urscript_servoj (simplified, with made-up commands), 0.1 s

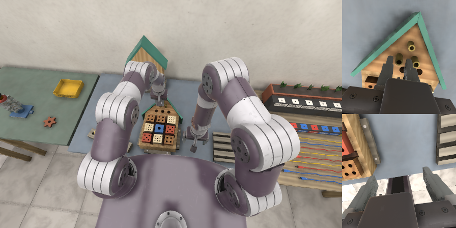R joints -24 28 47 108 0 -3 24, 299 -82 977, 0 0 -100, 0 -100 0, 94. L joints -7 65 23 59 -1 32 7, 540 134 931, 1 0 -100, 0 -100 0, 25. Torso joints 902. Base. Camera 10 8 1760, 49 5 -87, 11 -99 0
right: servoj([-0.4233, 0.4852, 0.8223, 1.8793, 0.0019, -0.0472, 0.4234])
right: rq_move(1)
left: servoj([-0.1165, 1.1272, 0.4086, 1.0319, -0.0088, 0.5645, 0.1245])
left: rq_move(188)
set_torso([0.902])
set_base([0.000, 0.000, 0.0000])

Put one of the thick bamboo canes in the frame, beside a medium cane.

right: servoj([-0.4244, 0.4843, 0.8226, 1.8804, 0.0013, -0.0481, 0.4252])
left: servoj([-0.0861, 0.9729, 0.4726, 1.1737, -0.0080, 0.5138, 0.0937])
left: rq_move(156)
set_base([0.000, 0.000, 0.0002])
